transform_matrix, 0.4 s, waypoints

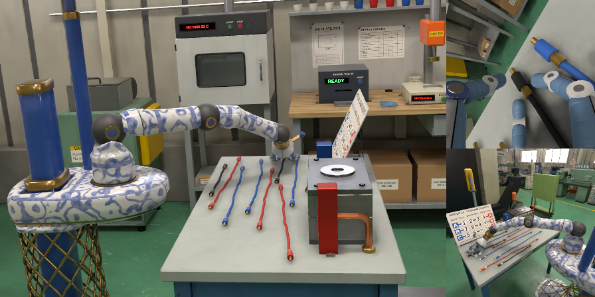R 645 511 859, 8 82 -56, -5 -56 -83, 36, tips 0 -29 146, 22 10 145, -22 10 145. Base. Camera 529 -1839 1525, -5 97 -26, 100 4 -6
matrix: 0.996 -0.050 0.077 0.645 -0.091 -0.561 0.823 0.511 0.002 -0.826 -0.563 0.859; gripper: 0.036; thumb: 0.000 -0.029 0.146; index: 0.022 0.010 0.145; middle: -0.022 0.010 0.145
base: 0.000 0.000 0.000

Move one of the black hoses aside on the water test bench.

matrix: 0.996 -0.051 0.076 0.646 -0.091 -0.563 0.821 0.511 0.001 -0.825 -0.566 0.864; gripper: 0.053; thumb: 0.000 -0.030 0.147; index: 0.032 0.022 0.148; middle: -0.030 0.020 0.148
